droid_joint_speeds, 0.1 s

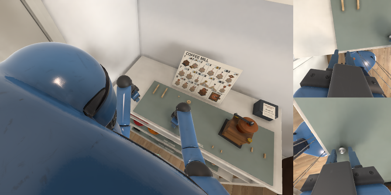R joints -41 25 61 0 -87 -50, 457 114 41, 0 0 -100, 100 2 0, 39. L joints 40 -5 124 11 -107 -41, 366 405 173, 26 -2 -97, -8 -100 0, 25. Torso joints 730. Base. Camera 82 47 882, 40 37 -84, 67 -74 0

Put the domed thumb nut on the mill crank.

[0.00, 0.02, -0.16, 0.00, 0.14, 0.00, 0.59, 0.00, 0.00, 0.01, 0.00, 0.00, 0.00, 0.74, 0.000, 0.000, 0.000, 0.00]
